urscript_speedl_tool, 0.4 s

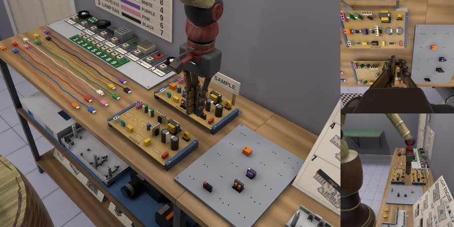R 74 576 691, 0 100 0, 75 0 -67, 10. Camera 668, 1 65 76, 100 -1 0

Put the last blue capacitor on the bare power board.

speedl(in_tool([-0.075, -0.171, 0.000, 0.00, -0.01, -1.49]), a=5)
rq_move(254)
